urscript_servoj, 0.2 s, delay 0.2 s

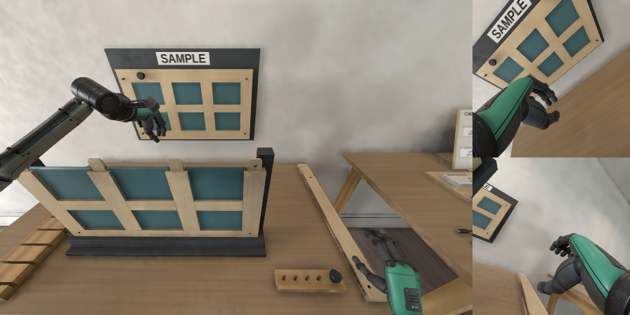R joints -45 17 16 118 21 36 13, 361 -350 886, 94 4 -34, 34 -16 93, 73, tips 15 3 124, 21 91 125, 4 91 125, -13 92 122, -27 91 108. L joints 70 52 -42 98 51 -73 28, 628 266 1097, 24 0 -97, -97 8 -24, 17, tips 15 -31 124, 24 -63 125, 6 -63 125, -10 -40 66, -21 -39 59. Torso joints 265. Base. Head 0 28. Camera 138 -1 1338, 83 0 -56, 0 -100 0
servoj([-0.7811, 0.2978, 0.2745, 2.0601, 0.3747, 0.6252, 0.2229]) # right
rq_move(60) # right
set_thumb([0.015, 0.003, 0.124]) # right
set_index([0.021, 0.091, 0.125]) # right
set_middle([0.004, 0.091, 0.125]) # right
set_ring([-0.013, 0.092, 0.122]) # right
set_little([-0.027, 0.091, 0.108]) # right
servoj([1.2139, 0.9090, -0.7398, 1.7055, 0.8862, -1.2675, 0.4927]) # left
rq_move(209) # left
set_thumb([0.015, -0.031, 0.124]) # left
set_index([0.024, -0.063, 0.125]) # left
set_middle([0.006, -0.063, 0.125]) # left
set_ring([-0.010, -0.040, 0.066]) # left
set_little([-0.021, -0.039, 0.059]) # left
set_torso([0.265])
set_base([0.000, 0.000, 0.0000])
set_head([0.0006, 0.4882])

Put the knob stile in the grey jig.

servoj([-0.7885, 0.3599, 0.4073, 2.1764, 0.4808, 0.3634, 0.3074]) # right
rq_move(61) # right
set_index([0.021, 0.092, 0.125]) # right
rq_move(208) # left
set_index([0.024, -0.064, 0.125]) # left
set_little([-0.021, -0.039, 0.060]) # left
set_base([0.000, 0.000, 0.0001])
